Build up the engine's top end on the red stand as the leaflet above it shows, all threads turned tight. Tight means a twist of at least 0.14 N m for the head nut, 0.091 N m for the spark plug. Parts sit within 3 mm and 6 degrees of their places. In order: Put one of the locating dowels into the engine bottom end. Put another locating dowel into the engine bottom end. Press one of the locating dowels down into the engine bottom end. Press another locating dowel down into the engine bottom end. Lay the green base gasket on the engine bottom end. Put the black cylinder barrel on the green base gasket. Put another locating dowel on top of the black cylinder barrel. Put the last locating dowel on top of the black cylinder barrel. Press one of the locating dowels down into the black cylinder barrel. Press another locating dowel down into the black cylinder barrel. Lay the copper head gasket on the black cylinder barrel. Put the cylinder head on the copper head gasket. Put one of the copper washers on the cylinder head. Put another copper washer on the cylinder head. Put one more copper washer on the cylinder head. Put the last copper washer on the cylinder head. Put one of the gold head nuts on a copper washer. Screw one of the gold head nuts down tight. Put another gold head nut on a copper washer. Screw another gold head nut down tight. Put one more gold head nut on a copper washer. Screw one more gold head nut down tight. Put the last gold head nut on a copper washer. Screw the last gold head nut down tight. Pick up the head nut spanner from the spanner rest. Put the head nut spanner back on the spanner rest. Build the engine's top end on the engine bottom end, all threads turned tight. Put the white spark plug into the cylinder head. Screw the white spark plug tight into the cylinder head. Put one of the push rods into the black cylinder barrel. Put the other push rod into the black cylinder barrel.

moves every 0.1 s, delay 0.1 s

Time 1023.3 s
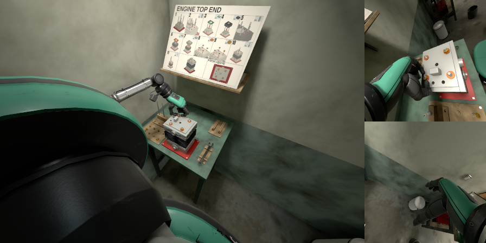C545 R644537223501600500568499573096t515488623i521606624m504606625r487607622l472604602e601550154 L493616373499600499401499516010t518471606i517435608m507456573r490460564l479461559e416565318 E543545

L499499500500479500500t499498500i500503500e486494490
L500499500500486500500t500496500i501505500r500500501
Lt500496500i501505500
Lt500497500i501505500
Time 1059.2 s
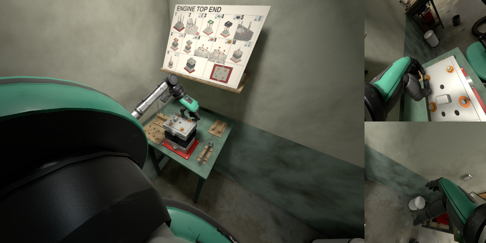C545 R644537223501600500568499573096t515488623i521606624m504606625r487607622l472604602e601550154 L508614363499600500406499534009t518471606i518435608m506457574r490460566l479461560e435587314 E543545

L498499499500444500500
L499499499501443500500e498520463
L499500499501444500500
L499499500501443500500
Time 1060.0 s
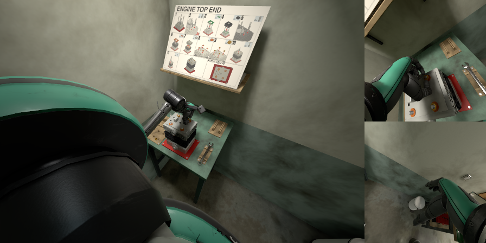C545 R644537223501600500568499573096t515488623i521606624m504606625r487607622l472604602e601550154 L506614363500600499463499407009t518471606i518435608m506457574r490460566l479461560e440601290 E543545

L501500499500481501500t500495500i501505500
hold
Li500505500
Lt500503500i500505500
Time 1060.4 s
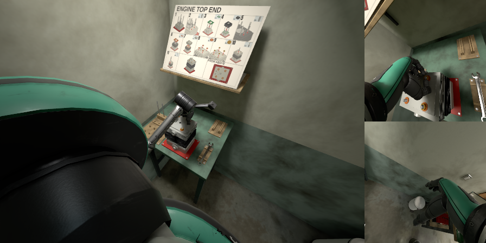C545 R644537223501600500568499573096t515488623i521606624m504606625r487607622l472604602e601550154 L506614363500600499495499400003t518467606i518439608m506457574r490460566l479461560e447604290 E543545

Li500503500
Lt500500499i500502498
Lt500496498i501503497m500500498r500499498l500500498
Lt500494498i501505497m500500497r500500497
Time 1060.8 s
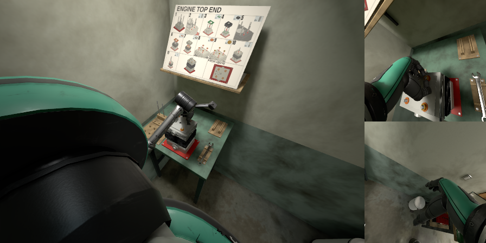C545 R644537223501600500568499573096t515488623i521606624m504606625r487607622l472604602e601550154 L507614363499600499494499400004t518469606i518442608m506457574r490460566l479461560e447603290 E543545

Lt500496499i500503499m500500497r500500497l501500497
L500499500500502500500t501496499i501505498m500500497r500500497
L500500500500511500500m500500497r500500497l501499497
L500500501500523500500t500495498i501506497m500500497r500500497
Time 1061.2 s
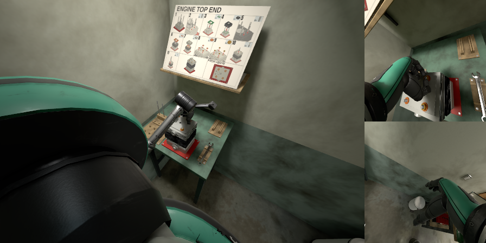C545 R644537223501600500568499573096t515488623i521606624m504606625r487607622l472604602e601550154 L507614363499600499493499400002t518466606i518442608m506457570r490460563l479461557e447603290 E543545

L500501501500539500500m500500497r500500497l500500498
L500501501500550500500m500500497r500499497l500500498
L500501501500555500500i501507497m500500497l500500498e469483517
L501501501500557500500r500499498l500499498
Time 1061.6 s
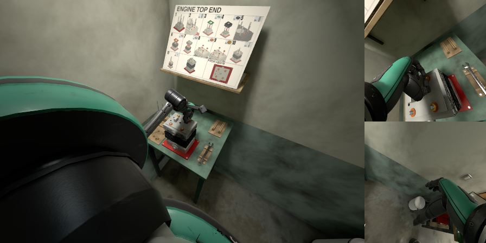C545 R644537223501600500568499573096t515488623i521606624m504606625r487607622l472604602e601550154 L507614363499600499447499415001t518466606i518442608m506457566r490460559l479460554e437600293 E543545

L501501501500557499500m500499498
L501501501499557499500e495479533
L501501500499557499500t501494497m500499499r499499499l500499499
L501500500500555499500
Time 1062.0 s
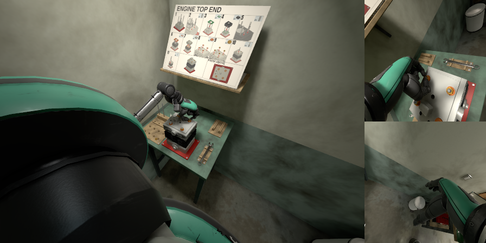C545 R644536223501600500568499573096t515488623i521606624m504606625r487607622l472604602e601550154 L508614363499600500402499479002t518466606i518442608m506456563r490459557l479459552e430591304 E543545

L500500500500546499500
L500500500500534500500r500498499
L500500500500519500500
hold
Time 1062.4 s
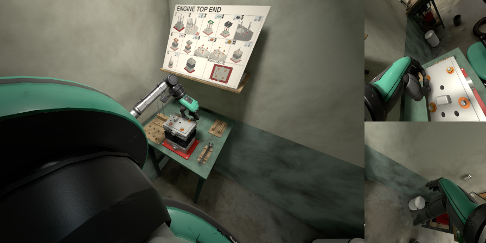C545 R644537223501600500568499573096t515488623i521606624m504606625r487607622l472604602e601550154 L508614363500600500409500542002t518466606i518442608m506455563r490458556l478458551e435584316 E543545

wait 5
Lt500497499i501503498
Lt501500500i500501500
Lt500501500i500499500
Lt500502500i500498500
Lt500503501i500498500
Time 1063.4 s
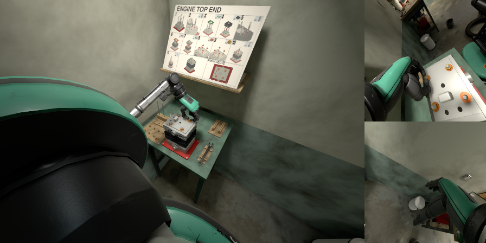C545 R644537223501600500568499573096t515488623i521606624m504606625r487607622l472604602e601550154 L508614363500600500412500548003t518466606i518442608m506455563r490457556l478458551e436584317 E543545

Lt500503500i500497500
Lt500503500i499495500m500501504r500502504l500501503
Lm500500506
Lt499501500m500500506r500502507l501502506
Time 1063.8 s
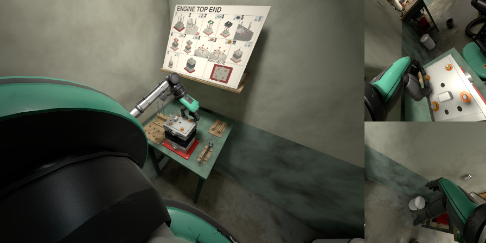C545 R644537223501600500568499573096t515488623i521606624m504606625r487607622l472604602e601550154 L508614363500600500412500548008t518470606i518438608m506456564r490457557l478459552e436584317 E543545

Lm500500506r500500504
L500500500500494500500m500501505r500500504l500500503
L499500500500484500500l500500502
L499500500500469500500r500500502e487512479
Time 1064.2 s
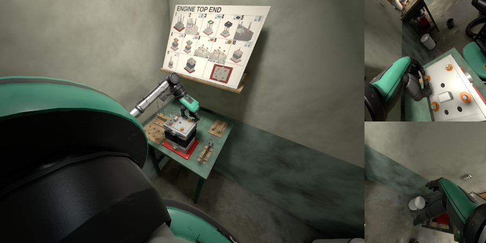C545 R644537223501600500568499573096t515488623i521606624m504606625r487607622l472604602e601550154 L508614363500600500411500545010t517471606i517435608m507456572r490459563l478461557e436584317 E543545

L498500500500455501500
L498500500500447500500r500501501l501500501e486519464
L498499500500444500500r500501501
L499499499500443500500e501520466
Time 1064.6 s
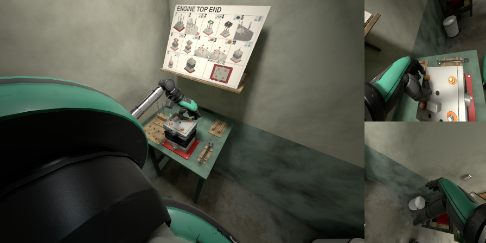C545 R644537223501600500568499573096t515488623i521606624m504606625r487607622l472604602e601550154 L507614363499600500400499490010t517471606i517435608m507457573r490459565l479461559e430590306 E543545

L499500499501443500500m500500501
L500500499501443500500
L500500499500443501500
L500499499500449501500
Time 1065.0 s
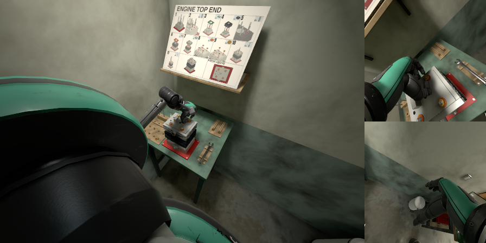C545 R644537223501600500568499573096t515488623i521606624m504606625r487607622l472604602e601550154 L507614363499600499438499422010t517471606i517435608m507457574r490460566l479461559e433598294 E543545

L501499499501460501500
L501499499501474501500t500495500i501506499
L500500499500488501500
hold
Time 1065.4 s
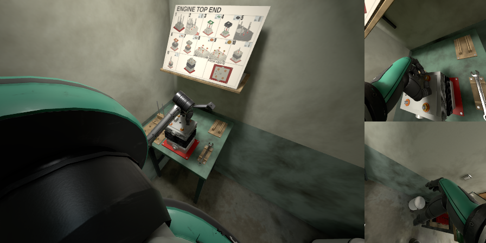C545 R644537223501600500568499573096t515488623i521606624m504606625r487607622l472604602e601550154 L506614363500600500492500400008t517470606i518436608m507457574r490460566l479461559e444602291 E543545

L500500500i500505500
Lt500504500
Lt500502500i500500499
Lt500499499i500501498m500499499r500500499l500500499
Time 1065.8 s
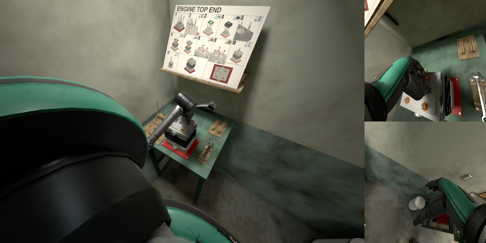C545 R644537223501600500568499573096t515488623i521606624m504606625r487607622l472604602e601550154 L506614363499600500494500400003t517468606i518442608m507457574r490460566l479461559e445603291 E543545

Lt501495498i501504498m500500497r500500497l500500497
Lt501495498i501505498
Lt501495498i501506498m500500497r500500497l501500497
L500500500500506500500t500495498m500500497r500500497
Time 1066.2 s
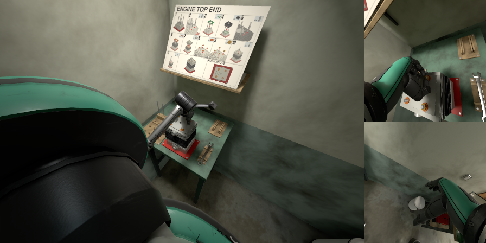C545 R644537223501600500568499573096t515488623i521606624m504606625r487607622l472604602e601550154 L506614363499600499494499400002t518467606i519442607m507457572r490460563l479461557e445603291 E543545

L500500500500517500500m500500497l501499498
L500501501500531500500m500500497r500500497l500500498
L500501501500545500500m500500497l500500498
L500501501500553500500t501495498i501506497m500500497r500499497l500500498
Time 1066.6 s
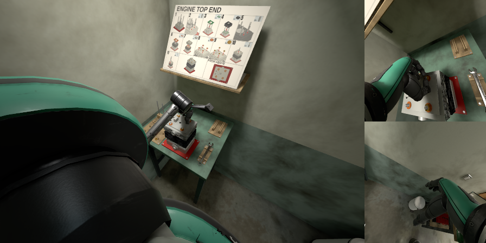C545 R644537223501600500568499573096t515488623i521606624m504606625r487607622l472604602e601550154 L507614363499600500472499404002t517466606i518442608m507457568r490460560l479460554e440601292 E543545

L501501501499556500500e473481519
L501501501499557499500m500500497l500499498
L501501500499557499500m500499498r499499499
L501501500500557499500e501480533
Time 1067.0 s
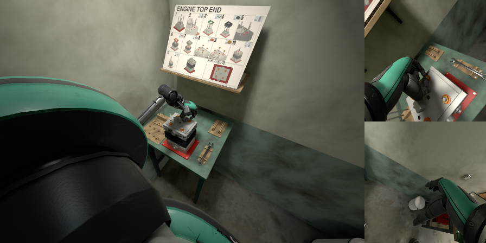C545 R644537223501600500568499573096t515488623i521606624m504606625r487607622l472604602e601550154 L507614363498600499413498451001t517466606i518442608m507457565r490459557l479460552e429593300 E543545

L501501500500557499500
L501501500500551499500m500499499r500499499l500499500
L500501500500541500500
L500501500500526500500
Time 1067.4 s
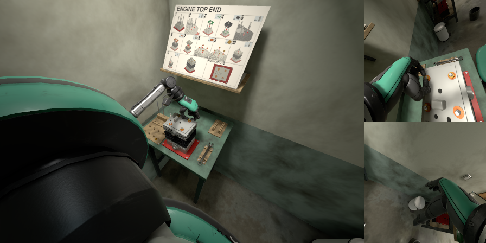C545 R644537223501600500568499573096t515488623i521606624m504606625r487607622l472604602e601550154 L508614363499600500403499526002t517466606i518442608m507455563r490458557l478459551e432585314 E543545

L499501500499512500500
hold
hold
hold
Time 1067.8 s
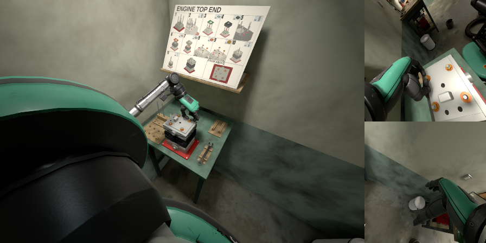C545 R644537223501600500568499573096t515488623i521606624m504606625r487607622l472604602e601550154 L508614363500600500412500548002t517466606i518442608m507455563r490458556l478458551e435583318 E543545

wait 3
Lt501498499i501504498
Lt501500500i500501500
Lt500501500i500499500
Lt500502500i500498500
Lt500503501i500498500
Lt500503500i500497500
Li499496500
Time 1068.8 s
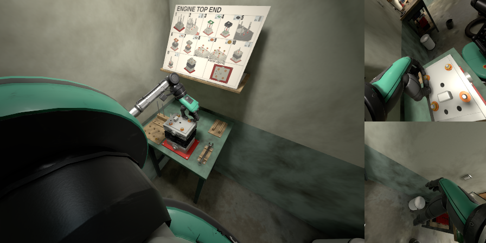C545 R644537223501600500568499573096t515488623i521606624m504606625r487607622l472604602e601550154 L508614363500600499412500548006t518468606i518439608m507455562r490458556l478458551e435583318 E543545

hold
Lt500501500m500501504r500500503l501502502
Li500499500m500502507r500501504l501502503
L500499500500494500500m500502507r500503504l500502506
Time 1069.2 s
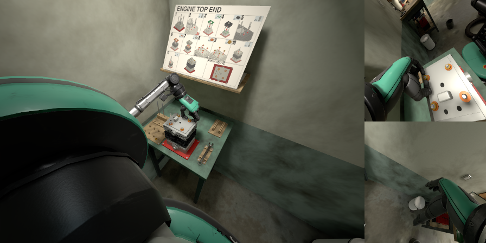C545 R644537223501600500568499573096t515488623i521606624m504606625r487607622l472604602e601550154 L508614363500600499412500548009t518470606i518436608m507456565r490458558l479460552e435583318 E543545

L500499500500484500500m500500506r500501505
L499500500500469500500m500499505r500500504
L498500500500455500500r500499503l501500502e482515470
L498500500500447500500r500500502l501500502
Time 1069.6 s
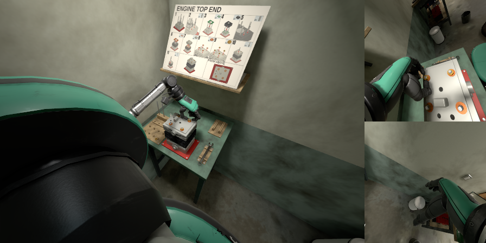C545 R644537223501600500568499573096t515488623i521606624m504606625r487607622l472604602e601550154 L508614363499600499402499519010t518471606i518435608m507456573r490460564l478461558e431584314 E543545

L498500500501444500500r500500502e491519465
L499500500501443501500
L499499499500443500500e510521472
L500499499500443500500
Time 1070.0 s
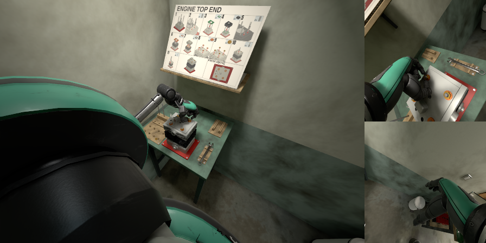C545 R644537223501600500568499573096t515488623i521606624m504606625r487607622l472604602e601550154 L507614363499600499417499444010t518471606i518435608m507456574r490459566l479461559e428592300 E543545

L499500499500443501500
L500499499501449501500
L500499499501460501500
L501499499500474501500t500495500i501505500
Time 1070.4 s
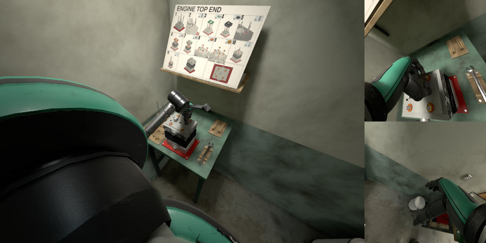C545 R644536223501600500568499573096t515488623i521606624m504606625r487607622l472604602e601550154 L506614363500600500478500403010t518471606i518435608m507456574r490459566l479461559e437600293 E543545

L501500499500488501500
Li500505500
Lt500501500i500505500
Lt500503500i500505500
